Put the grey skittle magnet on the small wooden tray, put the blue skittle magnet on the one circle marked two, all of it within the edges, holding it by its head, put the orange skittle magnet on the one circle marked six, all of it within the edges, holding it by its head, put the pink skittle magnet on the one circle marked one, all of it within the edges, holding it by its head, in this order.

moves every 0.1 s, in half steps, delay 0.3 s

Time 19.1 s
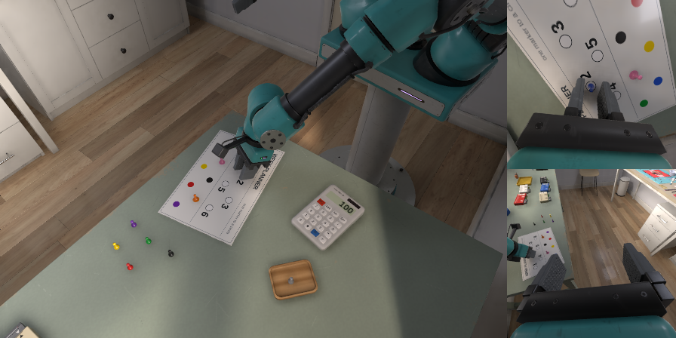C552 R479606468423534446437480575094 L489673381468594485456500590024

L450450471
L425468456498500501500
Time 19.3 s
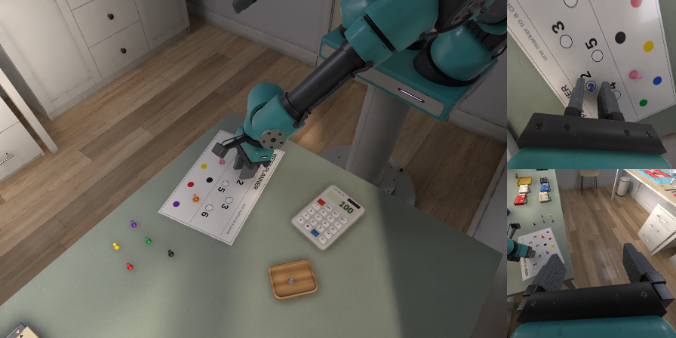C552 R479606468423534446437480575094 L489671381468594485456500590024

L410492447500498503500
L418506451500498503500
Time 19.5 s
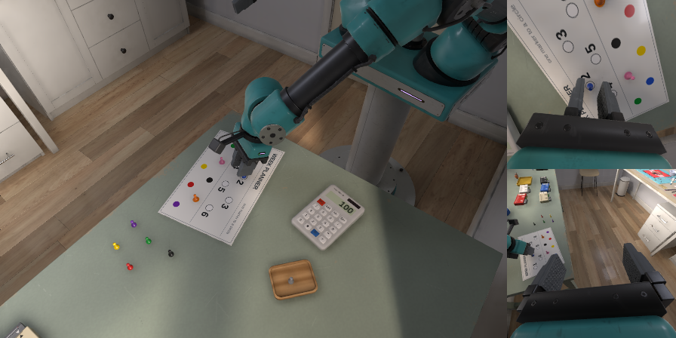C552 R479606468423534446437480575094 L485665379468594485456500590024

L436510460
L457514473497500503500
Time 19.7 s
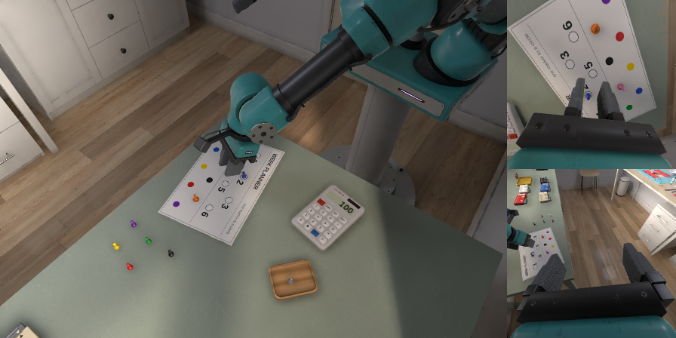C552 R479606468423534446437480575094 L476663374468593484456500590024

L476516486
L489508493
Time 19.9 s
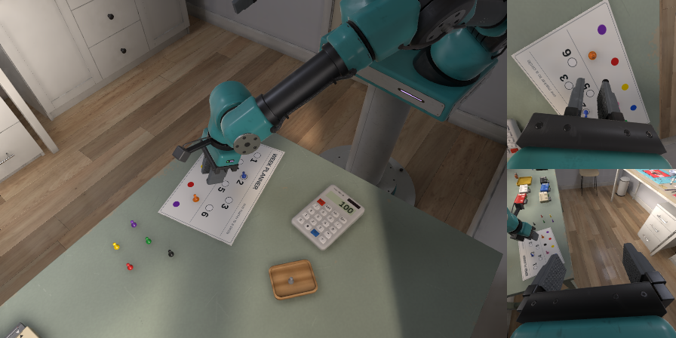C552 R479606468423534446437480575094 L468663369467593484456500590024

hold
L500500500
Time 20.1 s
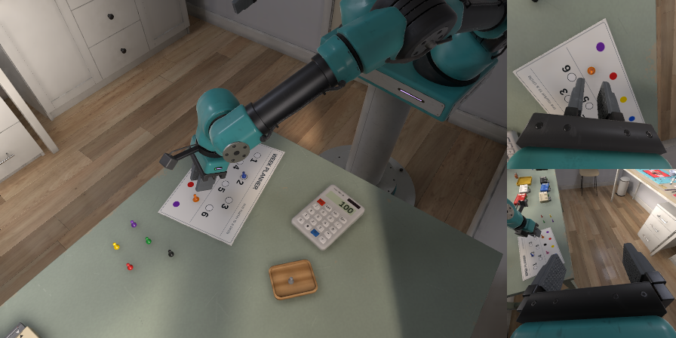C552 R479606468423534446437480575094 L464665367467593484456500590024

hold
L500502500
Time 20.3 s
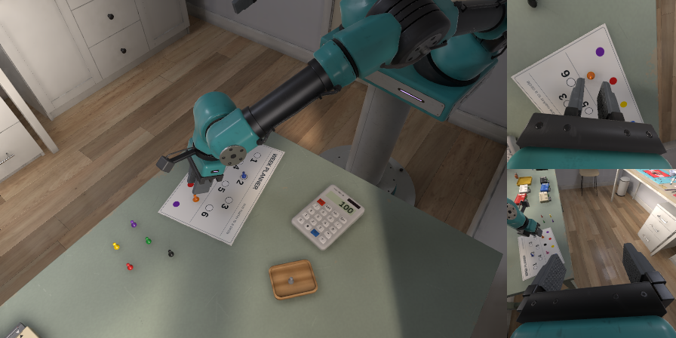C552 R479606468423534446437480575094 L463665366467593483456500590024

L497508500
L495514497
L492522496
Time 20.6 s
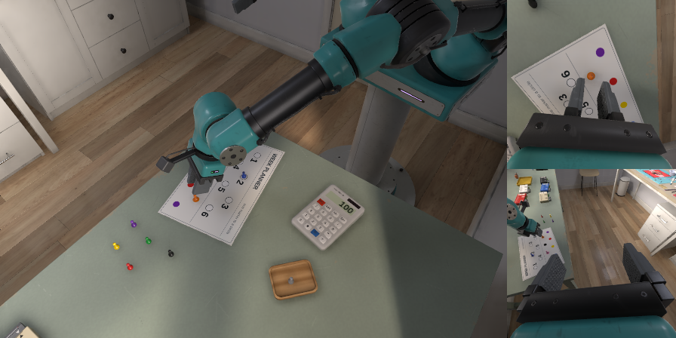C552 R479606468423534446437480575094 L463665366466593483456500590024

L491528495
L490528498
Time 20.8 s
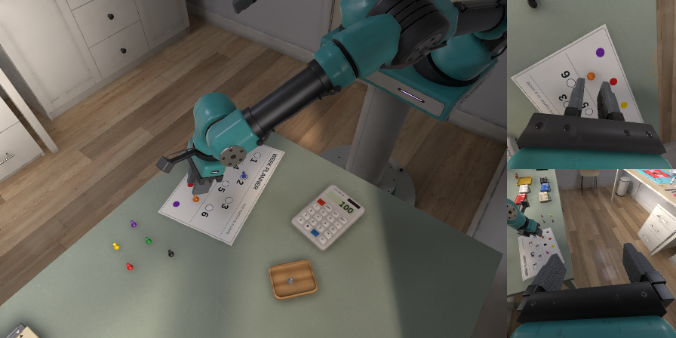C552 R479606468423534446437480575094 L463667366466593483456500590024

L492522496
L493512498
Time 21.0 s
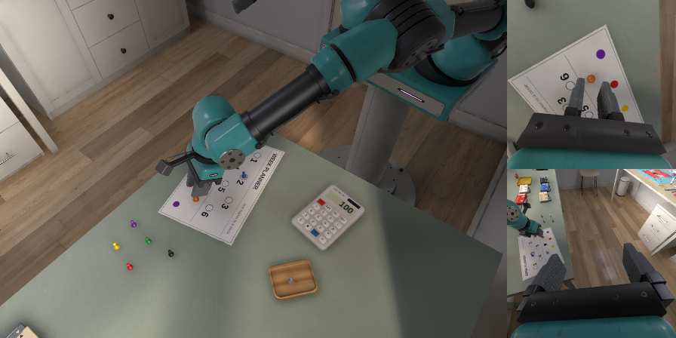C552 R479606468423534446437480575094 L462669366466593483456500590024

L497508500
hold
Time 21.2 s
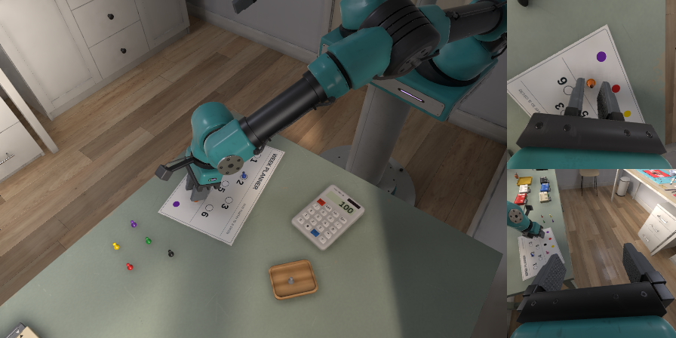C552 R479606468423534446437480575094 L461672365466593483456500590024

L500502500
L500500500500498500483
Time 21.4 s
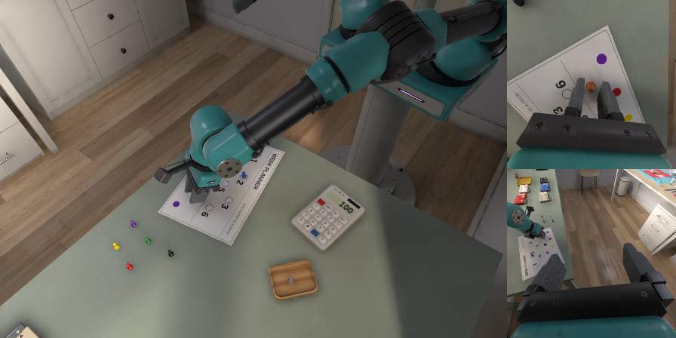C552 R479606468423534446437480575094 L460673365467593483456500590024

hold
hold
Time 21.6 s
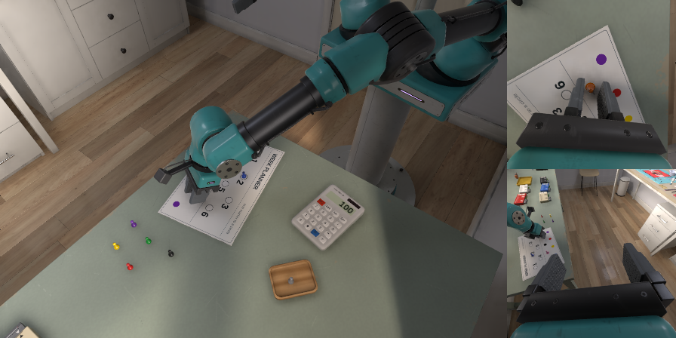C552 R479606468423534446437480575094 L460673365466593483456500590024

hold
L500498500
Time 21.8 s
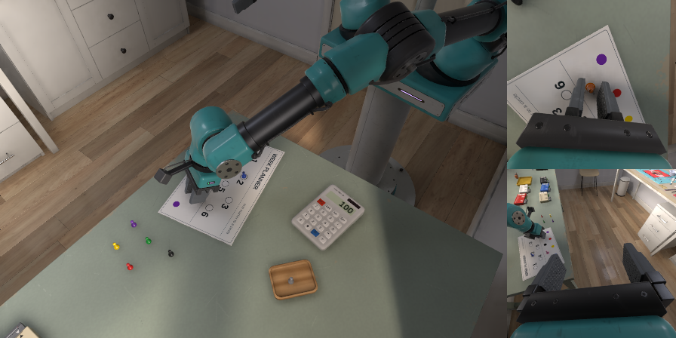C552 R479606468423534446437480575094 L460674365467593483455500589014

L500490500
L502478499
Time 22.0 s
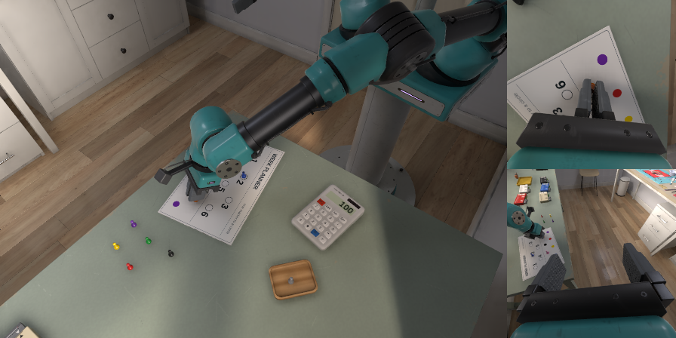C552 R479606468423534446437480575094 L460673365467593483455500589007

L511462491
L523458484500498500500
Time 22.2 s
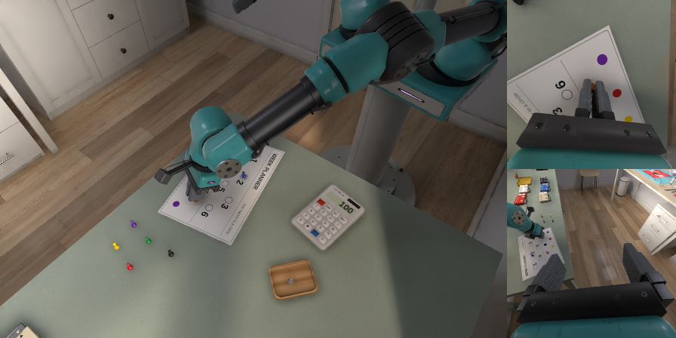C552 R479606468423534446437480575094 L460673365467593483455500589007

L534472475500496500500
L538494474500496500500
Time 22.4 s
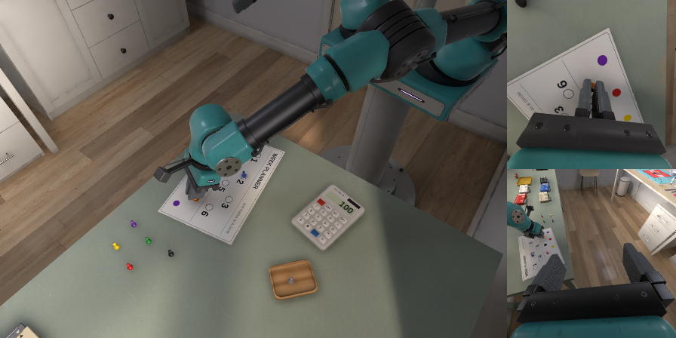C552 R479606469423534446437480575094 L461670365467593483455500589007

L529506479500496500500
L517510489500496500500
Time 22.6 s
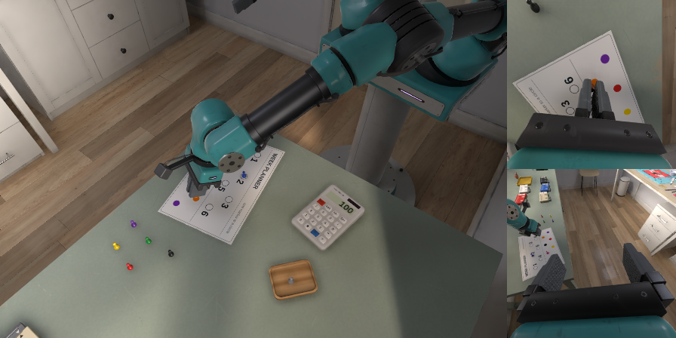C552 R479606468423534446437480575094 L464666363466593482454500589007

hold
hold
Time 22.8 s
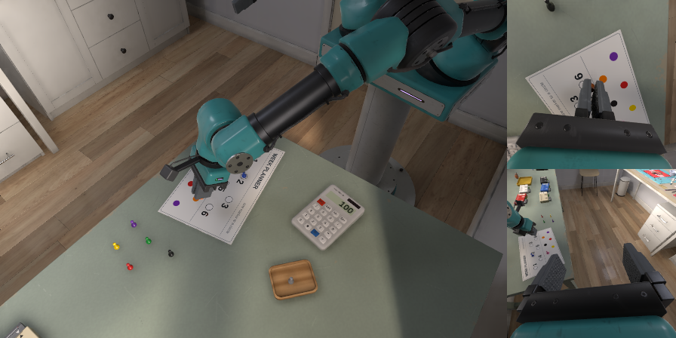C552 R479606468423534446437480575094 L468666360467593482453500588007

hold
hold
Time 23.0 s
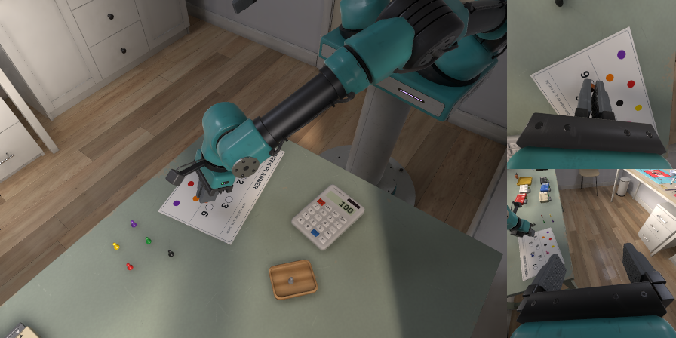C552 R479606469423534446437480575094 L469667359467593481452500588007

L501510502
L503520503
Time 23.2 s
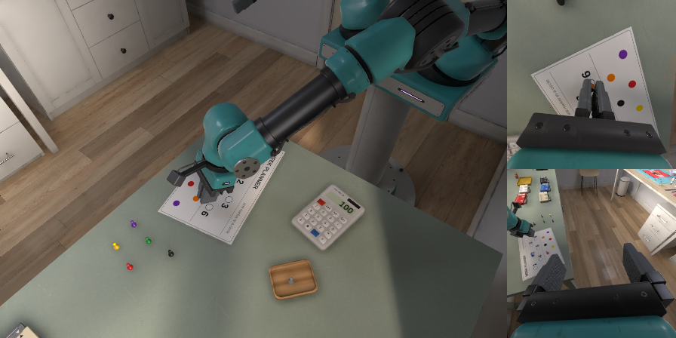C552 R479606468423534446437480575094 L469667359467593481452500587007

L501524502
L500522500
L500518500
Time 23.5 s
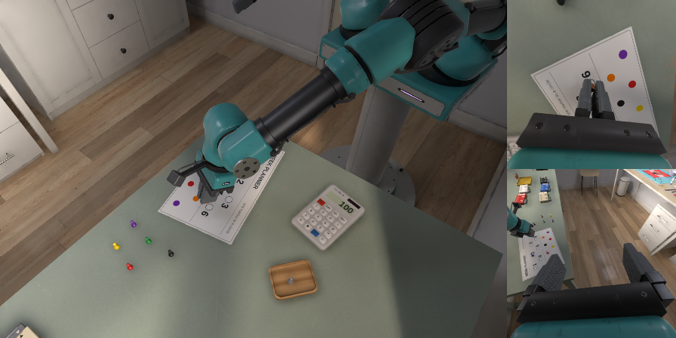C552 R479606468423534446437480575094 L469668359467593481452500587007

L500512500500500500518
L500506500
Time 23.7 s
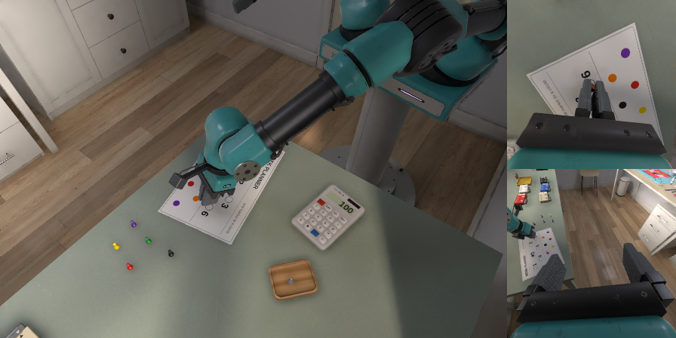C552 R479606468423534446437480575094 L469671359467593481452500587007

hold
hold
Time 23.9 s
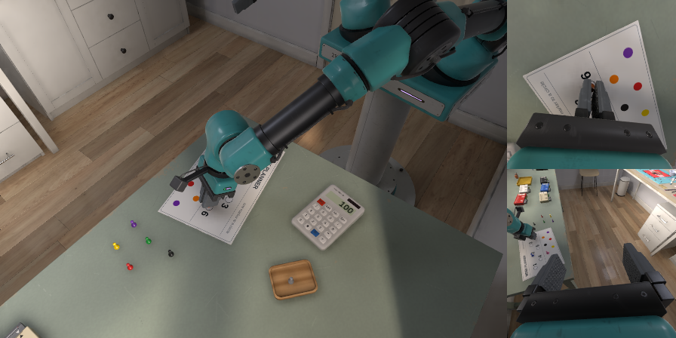C552 R479606468423534446437480575094 L469672359467593481452500587007

L500498500
L500486500
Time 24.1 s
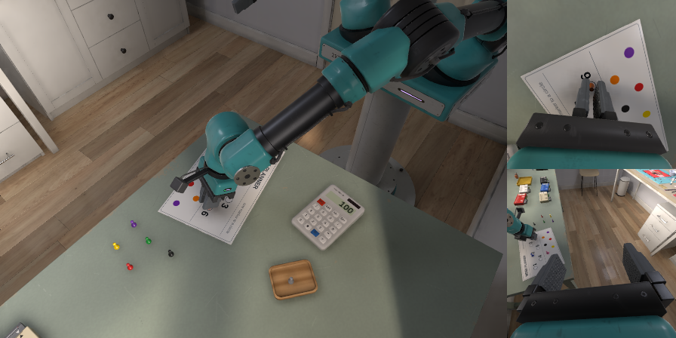C552 R479606468423534446437480575094 L469673359467593481452500587020

L501472504
L504454520500502500500
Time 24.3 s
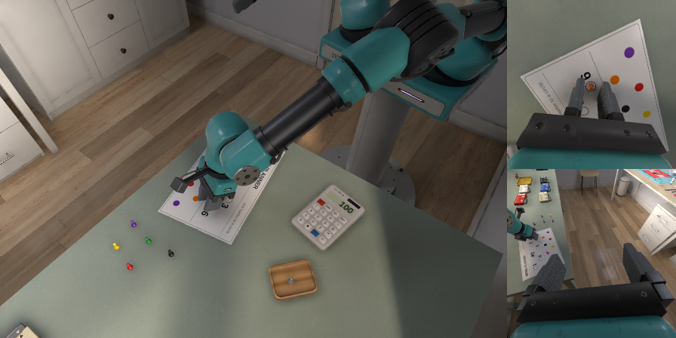C552 R479606468423534446437480575094 L469673359467593481452500587025

L512446542502504499500
L517460571502506499500
